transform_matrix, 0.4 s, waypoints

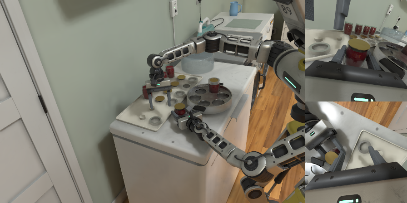R 566 -243 958, -2 22 -98, 100 5 0, 73. L 477 -262 897, 37 -93 -9, -93 -37 0, 59. Base. Camera 566 759 1619, 3 -84 -54, -99 3 -10
right matrix: -0.048 0.999 -0.015 0.566 0.975 0.050 0.215 -0.243 0.216 -0.004 -0.976 0.958; gripper: 0.073
left matrix: 0.031 -0.930 0.367 0.477 -0.084 -0.369 -0.926 -0.262 0.996 -0.002 -0.089 0.897; gripper: 0.059
base: 0.000 0.000 0.000

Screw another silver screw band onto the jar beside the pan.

right matrix: -0.657 0.754 -0.004 0.587 0.754 0.657 0.005 -0.247 0.006 0.001 -1.000 0.904
left matrix: 0.031 -0.930 0.367 0.477 -0.083 -0.368 -0.926 -0.262 0.996 -0.001 -0.088 0.897; gripper: 0.047
